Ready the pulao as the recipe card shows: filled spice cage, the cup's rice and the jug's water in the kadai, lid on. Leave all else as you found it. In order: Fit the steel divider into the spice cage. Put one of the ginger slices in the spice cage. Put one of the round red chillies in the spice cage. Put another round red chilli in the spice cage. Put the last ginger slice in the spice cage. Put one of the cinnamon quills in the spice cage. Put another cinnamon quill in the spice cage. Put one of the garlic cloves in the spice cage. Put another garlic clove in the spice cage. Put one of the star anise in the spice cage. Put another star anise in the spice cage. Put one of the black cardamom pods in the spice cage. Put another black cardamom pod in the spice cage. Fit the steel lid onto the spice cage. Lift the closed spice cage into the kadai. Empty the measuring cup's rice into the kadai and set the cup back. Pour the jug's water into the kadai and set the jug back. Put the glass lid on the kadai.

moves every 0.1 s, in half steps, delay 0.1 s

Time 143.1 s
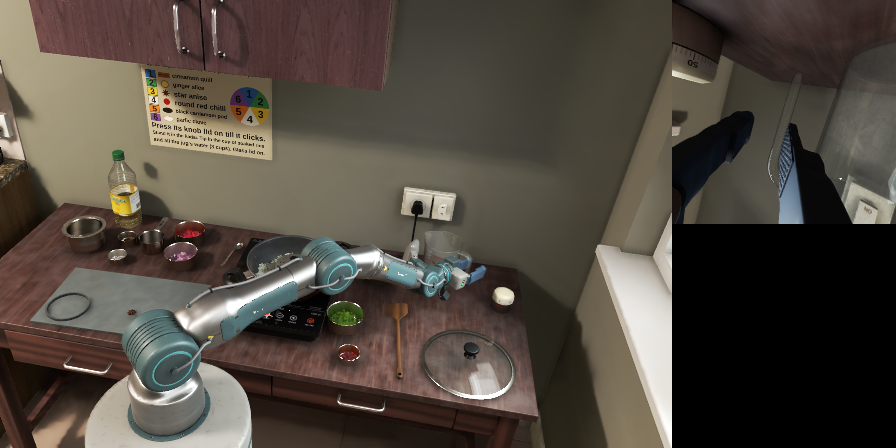C533 R617765608571521567432496573036e503704516

R488494497
R477492484
R464488471
R455482460
R451480454
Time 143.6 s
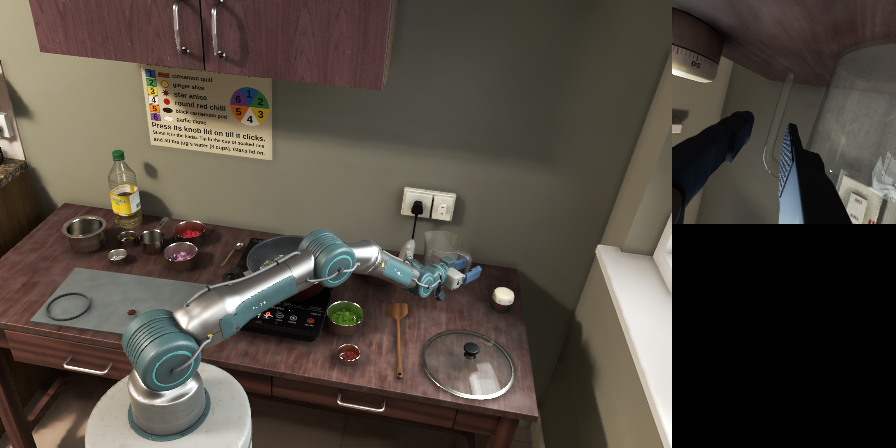C533 R612764606571521567432496574036e502697515

R453472456
R459460460
R475454473
R489456485
R496472495
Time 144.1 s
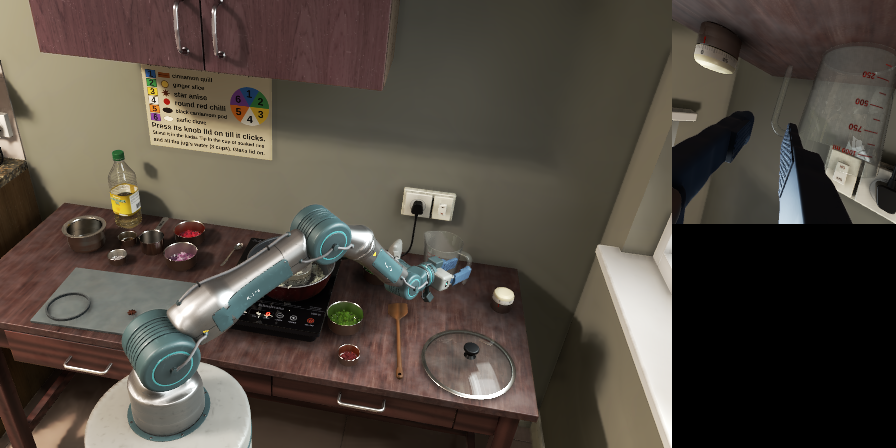C533 R602755596571521567432496574036e498677511

hold
hold
hold
hold
hold
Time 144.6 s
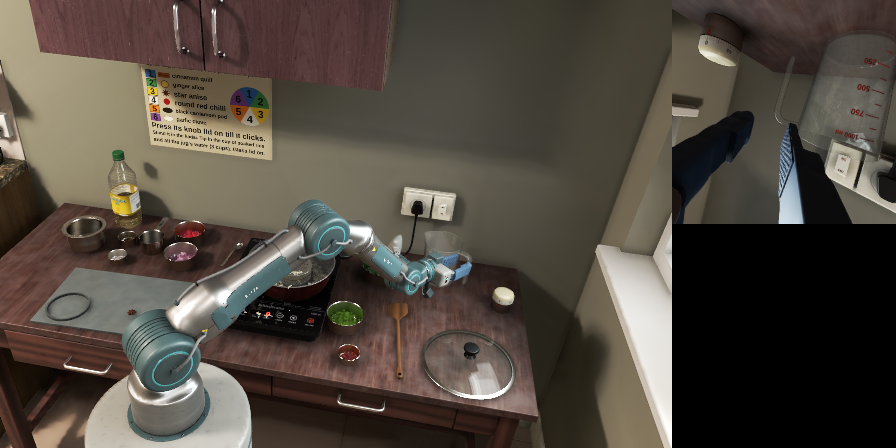C533 R601753596571521567432496574036e497676511

hold
R501496496
R506500492497500501500
R512508486489502502500
R520514480482504502500
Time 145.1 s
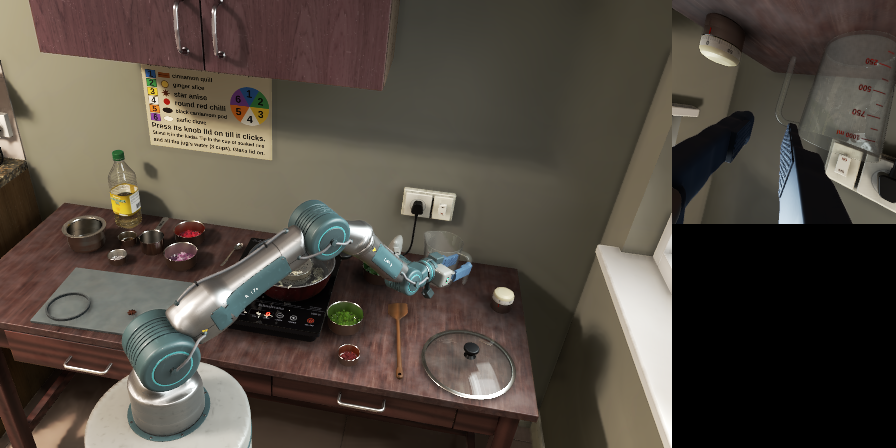C533 R602754595571522567432496574036e498676510

R526520472476506504500
R532526462472506506500
R535530454465504509500
R533534445460504510500
R530534437456504513500
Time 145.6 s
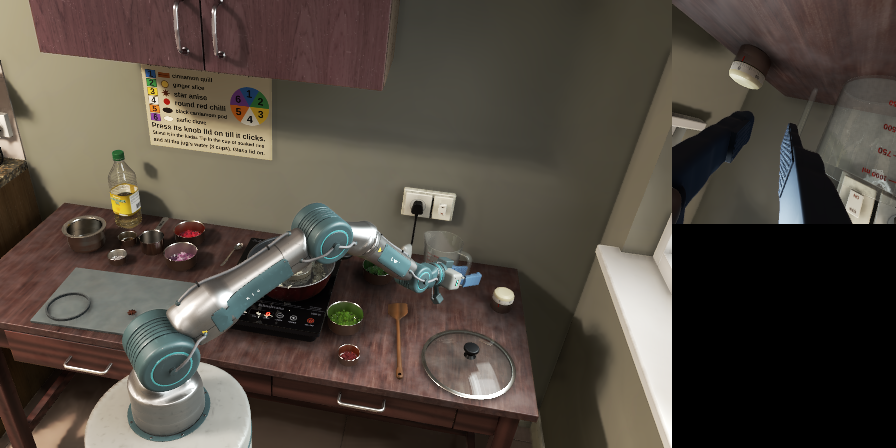C533 R609760588572539557435511575036e499677509

R526536431454500516500
R519532425454498519500
R512530416453496523500
R500524417453492527500
R489520416455488530500
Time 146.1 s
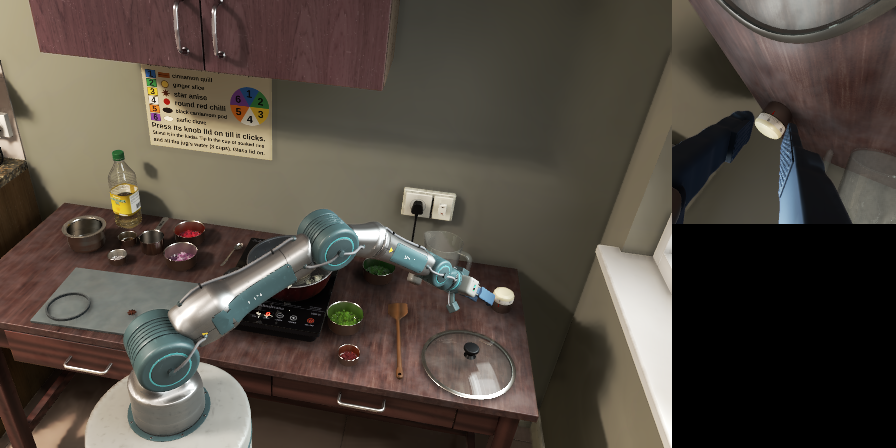C533 R616770569562570534430531564036e503679504

R479514417458486532500
R471506419462484533500
R463496422467482534500
R458490427469480535500
R454484434475480534500
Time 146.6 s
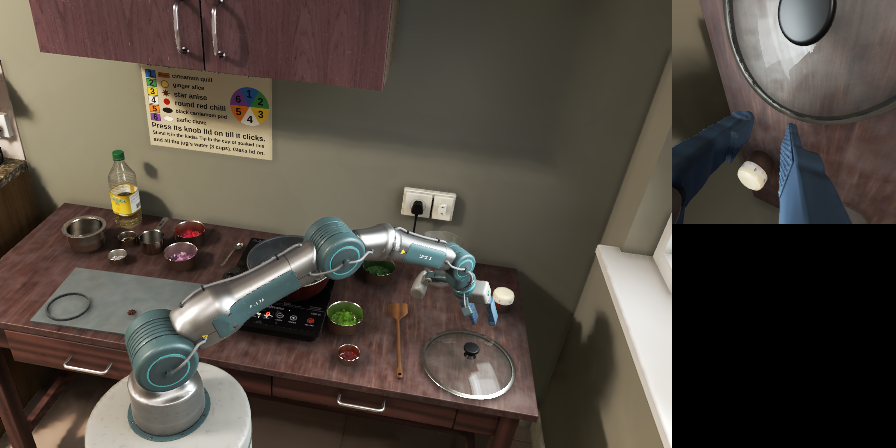C533 R610773550539591515415529544036e506680500

R453480441480482533500
R455476448483482531500
R459476456485484528500
R463480463490486524500
R470482470494488518500
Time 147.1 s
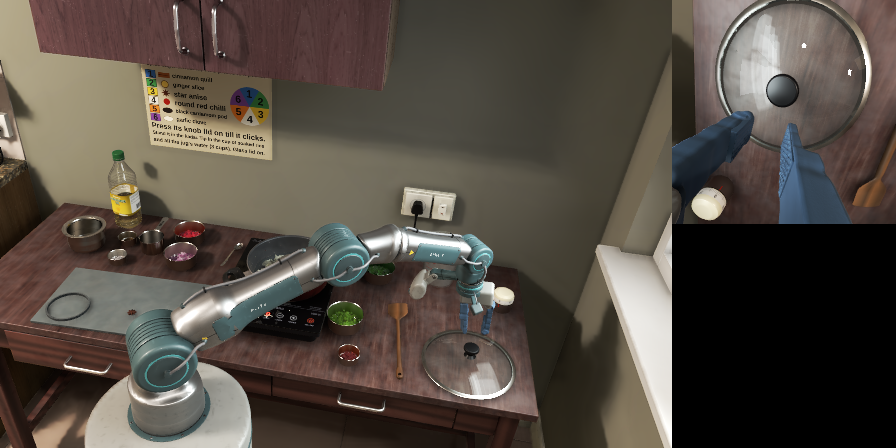C533 R599768536509600502403508523036e509682496

R477484479495492513500
R485488487496496509500
R490494492499498504500
hold
hold
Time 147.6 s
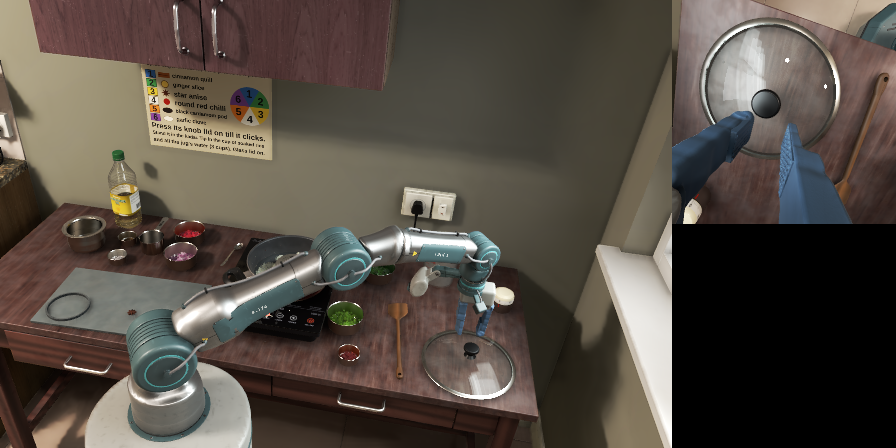C533 R595766532500600500402500518036e509683495

hold
hold
hold
hold
R500510488500500500520
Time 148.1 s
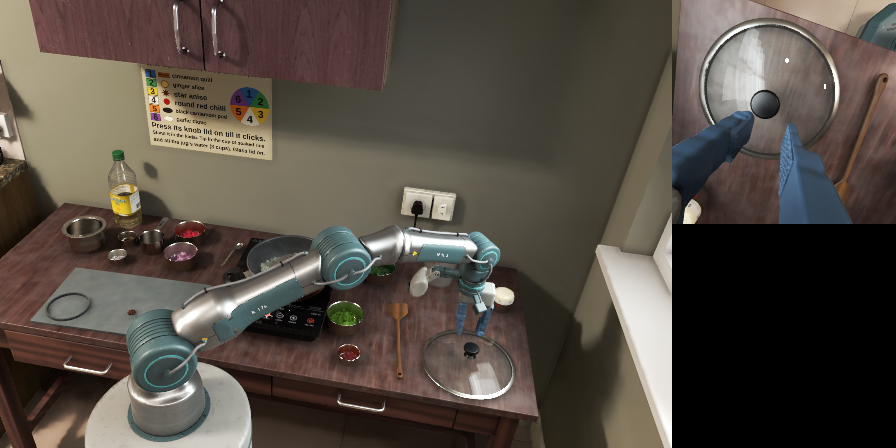C533 R595766532500600500402500518036e509683495

R504524477
R505540471
R504544475
R500544486
R499538494
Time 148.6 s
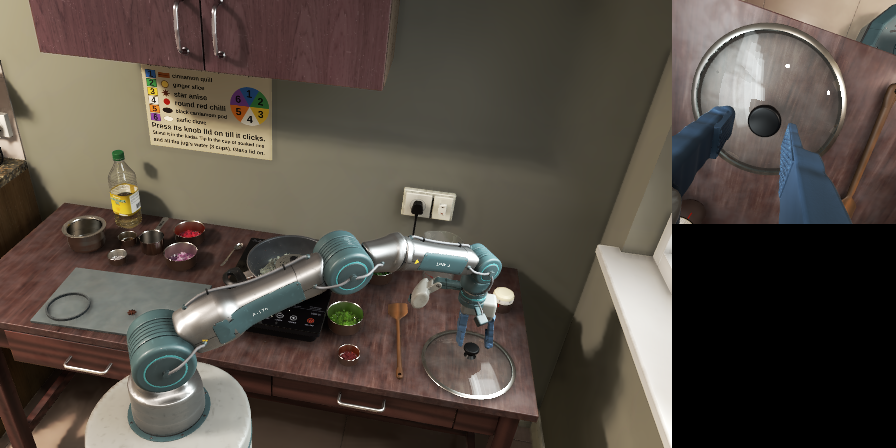C533 R596773528500600500402500518056e511685493

R502524498
R504508497
R504500497
R503498495
hold
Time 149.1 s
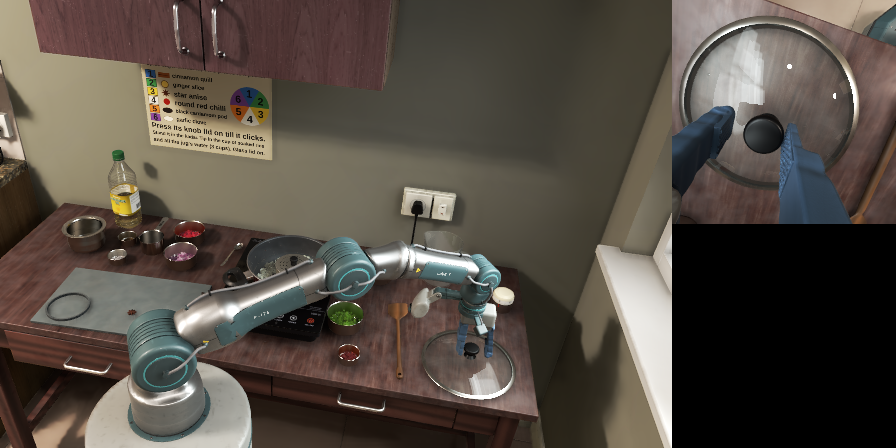C533 R597779527500600500402500518056e512689493

hold
hold
R498496498500500500469
hold
hold
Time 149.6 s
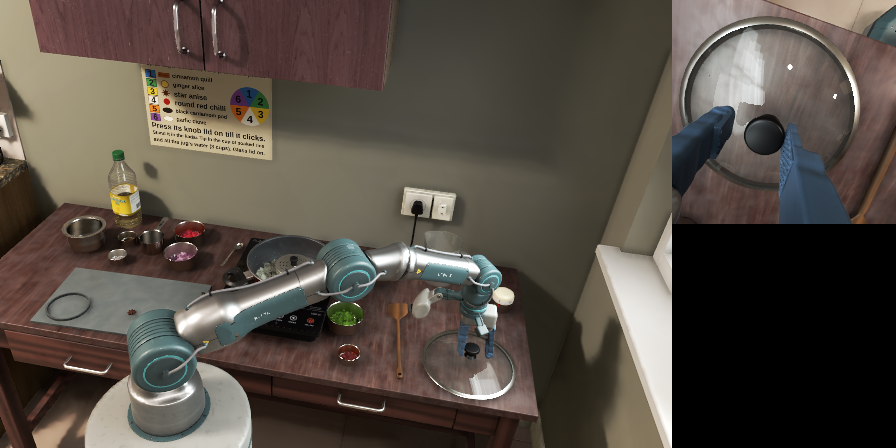C533 R598779527500600500402500518056e512689493

hold
hold
hold
hold
hold
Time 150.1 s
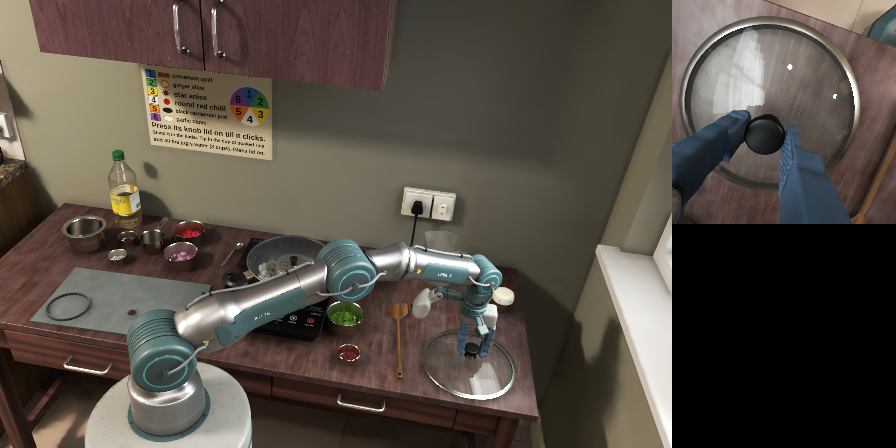C533 R598779527500600500402500518040e512689493

hold
hold
R498494498
R498474498
R498448498
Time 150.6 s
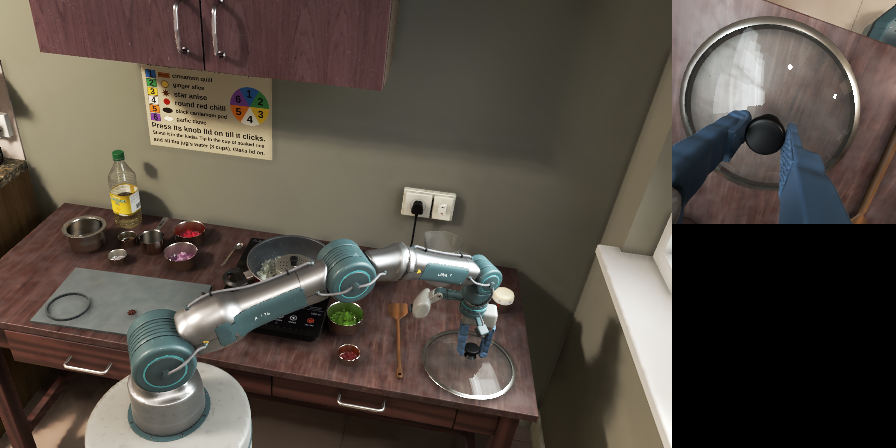C533 R598779527500600500402500518039e512689493

R498408498
R490382500
R464368515
R434370530
R403374546
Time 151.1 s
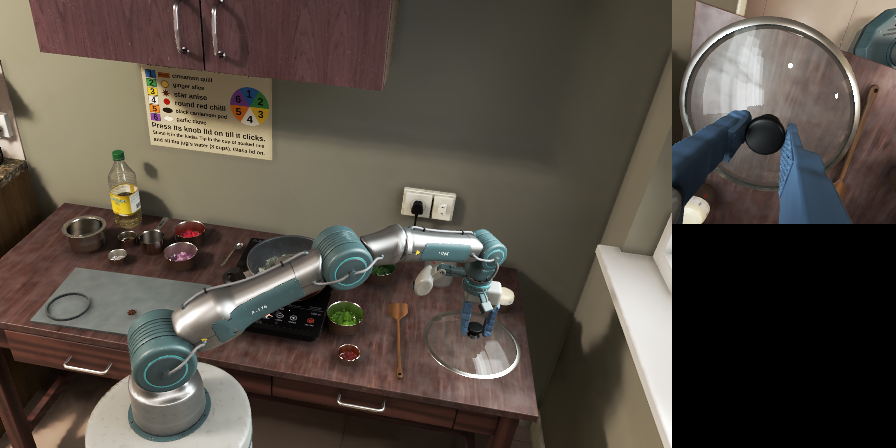C533 R595758528500600500402500518039e508678492

R388382553
R380412556
R380446556
R380476556
R380488558
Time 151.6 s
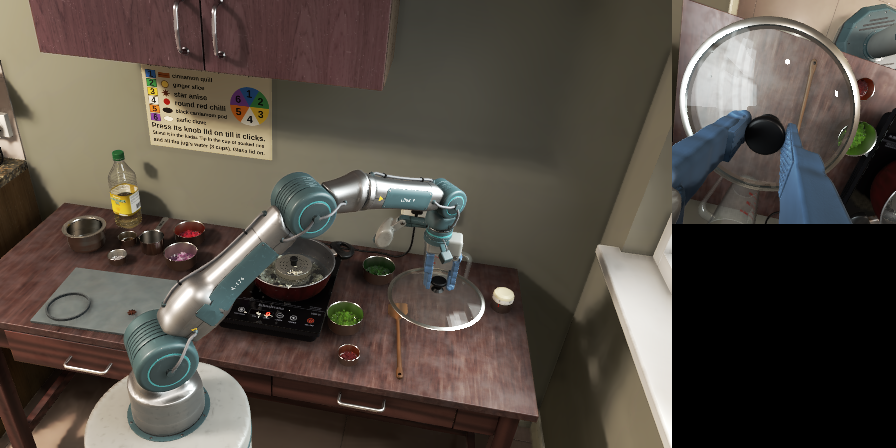C533 R568734541500600500402500518039e487649495

R378496559
R380496556
R380494556
R380494556
R380494556
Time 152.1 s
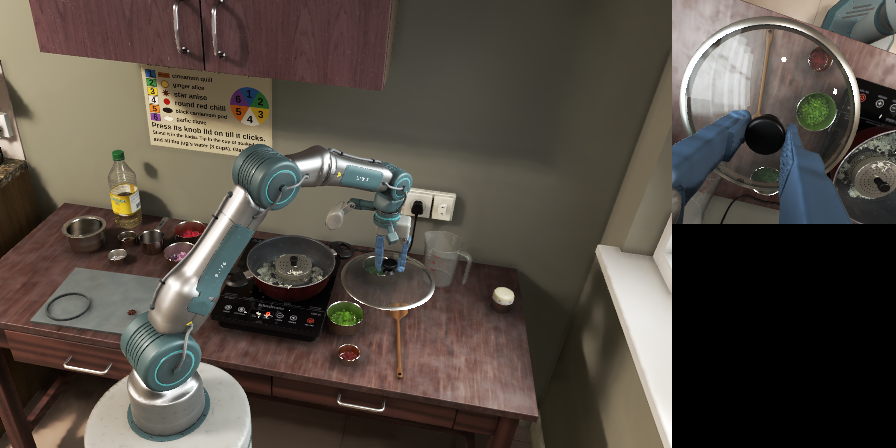C533 R534733558500600500402500518039e466636498

R380494556
R380494556
R380496556
R380494556
R380494558
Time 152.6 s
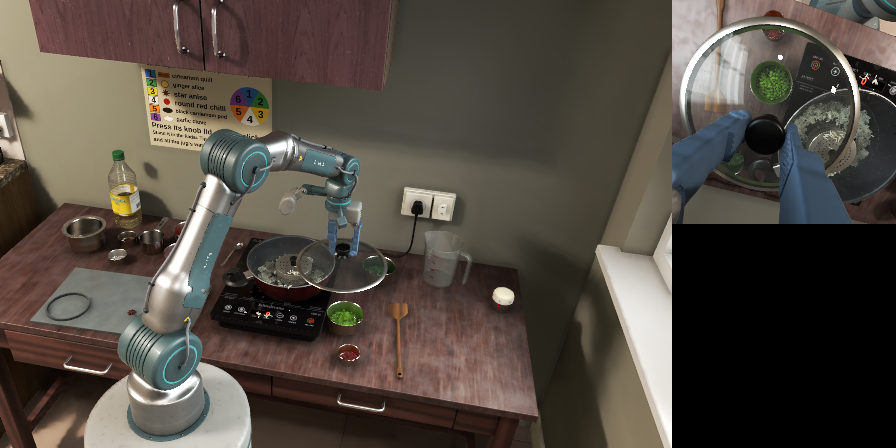C533 R506734571500600499402500518039e454632501

R380494558
R386494555
R406494543
R434494530
R466496514
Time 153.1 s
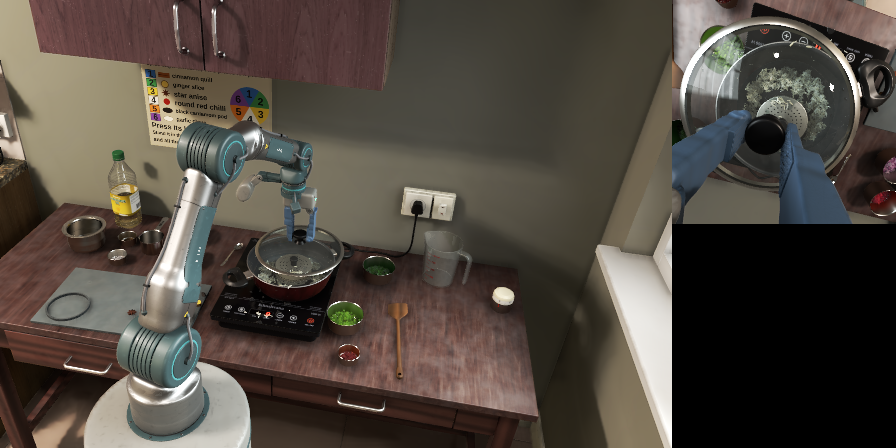C533 R476733586500600499402500518039e442631506

hold
R500494498
hold
hold
hold
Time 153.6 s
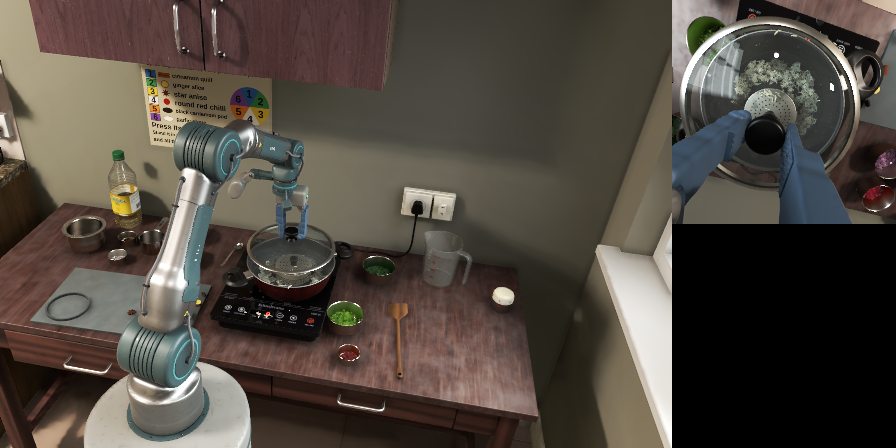C533 R474734587499600500402499518039e442631507

hold
hold
R499502496500500498500
R497512496
R497526494499500496500
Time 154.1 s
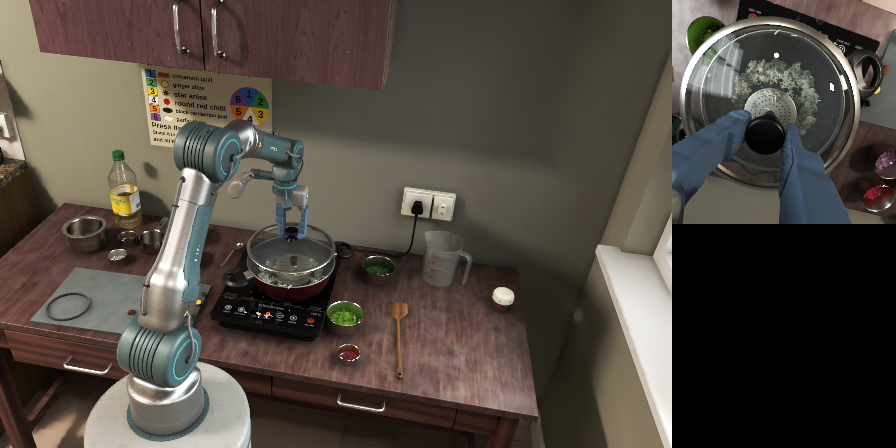C533 R474734587500600499402500518039e442631507

R497532494
R497528494
R497520496502500498500
R497514496
R498510498
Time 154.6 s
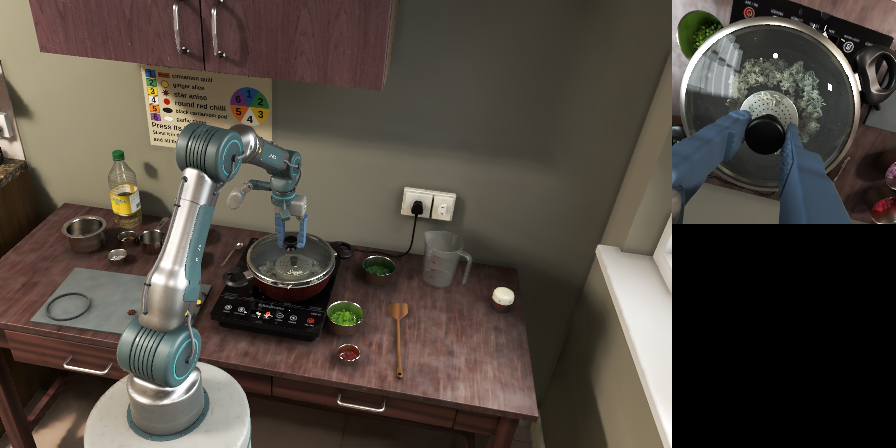C533 R473742587501600499402501518039e442632509

R498504498
R500504498500500500515
hold
hold
hold
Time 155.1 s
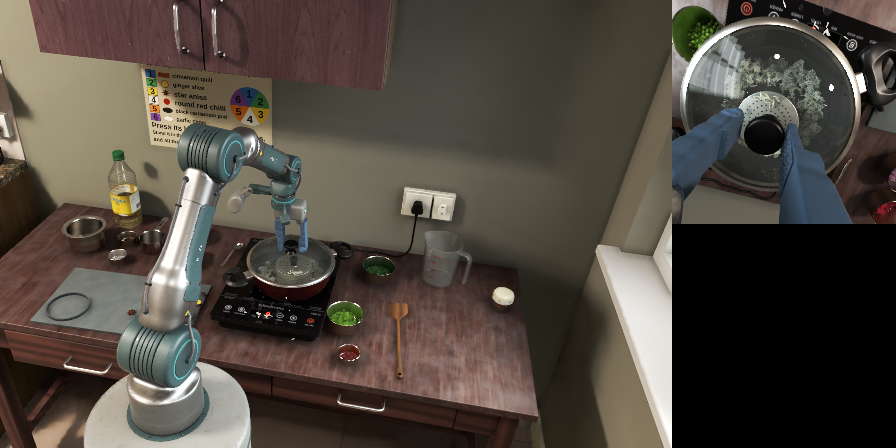C533 R473745587501600500402501518054e442633510

hold
hold
hold
R494496499
R492490499
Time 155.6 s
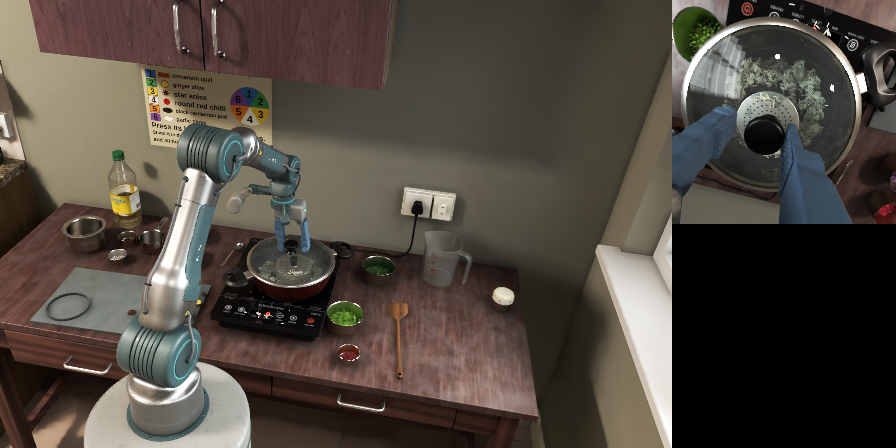C533 R473745587502600500402502518054e442633510

R491464497
R495434497
R497406496
R499396496
R500410498
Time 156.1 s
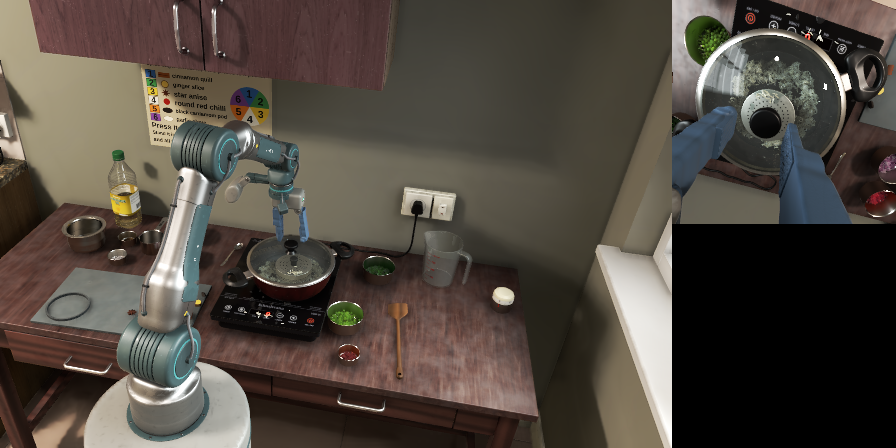C533 R472733587502600500402502518054e440630506

R500436498
R500468498
hold
R498496498
hold
